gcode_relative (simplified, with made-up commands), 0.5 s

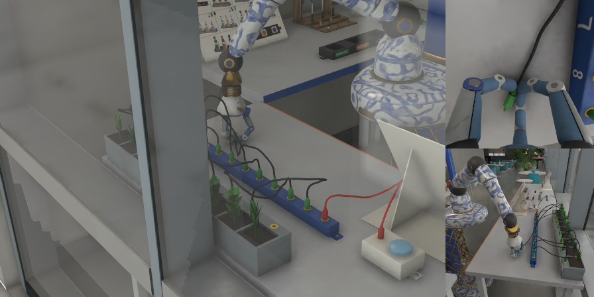R 517 -233 0, 11 14 -98, 79 -61 0, 3, tips 0 -15 131, 3 2 131, -9 7 129. Base. Camera 1644 1354 1013, -50 -73 -47, -81 59 -5

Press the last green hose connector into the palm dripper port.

G91 G1 X-1.2 Y11.0 Z37.2 A0.0 B0.2 C-0.3 S0.0
M100 (thumb) 0.0 -3.1 3.6
M100 (index) 4.7 2.9 6.4
M100 (middle) -5.7 2.7 4.6
